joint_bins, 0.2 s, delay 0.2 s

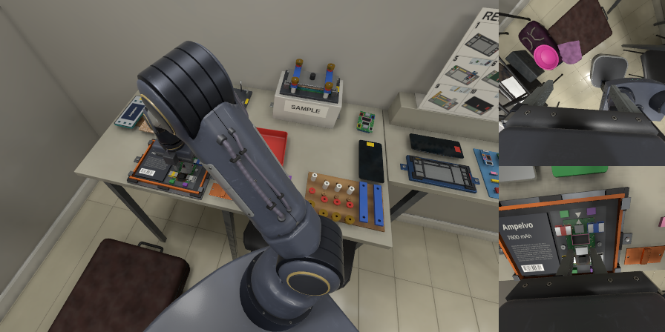R joints -37 51 -39 94 14 46 50, 498 -128 37, 0 0 -100, -77 -64 0, 31. L joints 24 -13 5 87 -18 98 -23, 276 407 365, 0 0 -100, 0 -100 0, 110. Torso joints 532. Base. Head -36 56. Camera 30 -41 674, 46 -33 -83, -59 -81 0

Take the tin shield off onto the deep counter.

128 129 128 128 128 127 128 71 128 128 128 128 128 128 128 255 128 128 128 128 128 128
